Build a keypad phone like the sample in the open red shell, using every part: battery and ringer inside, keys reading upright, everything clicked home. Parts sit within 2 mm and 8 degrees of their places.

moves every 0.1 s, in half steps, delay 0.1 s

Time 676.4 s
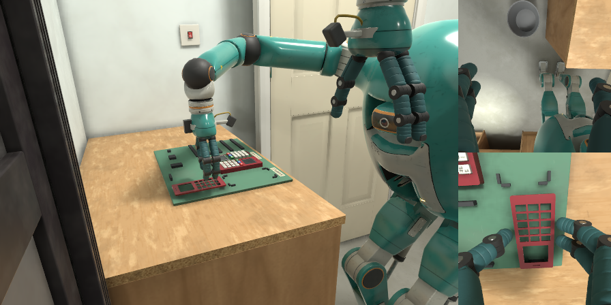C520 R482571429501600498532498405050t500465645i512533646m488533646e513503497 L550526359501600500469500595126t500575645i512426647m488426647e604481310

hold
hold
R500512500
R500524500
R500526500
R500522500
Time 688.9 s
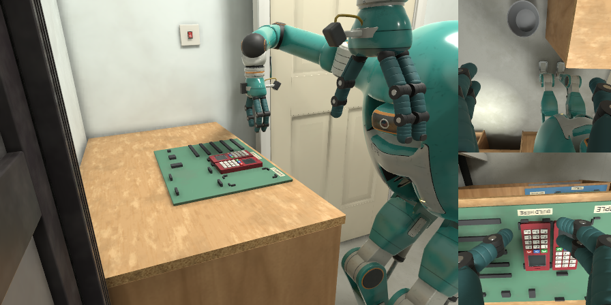C520 R518558484500600499533499406051t500465646i512533647m488534646e546493554 L550526359501600500469500595126t500575645i512426647m488426647e604481310

hold
hold
hold
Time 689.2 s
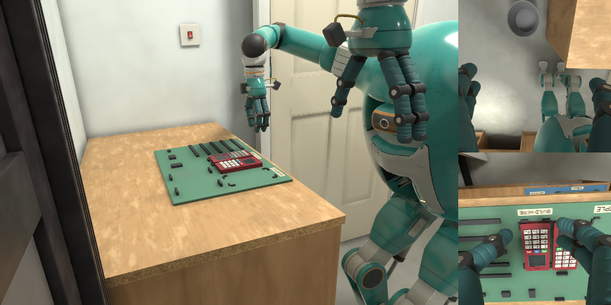C520 R518558484500600499533499406051t500465646i512533647m488534646e546493554 L550526359501600500469500595126t500575645i512426647m488426647e604481310

done
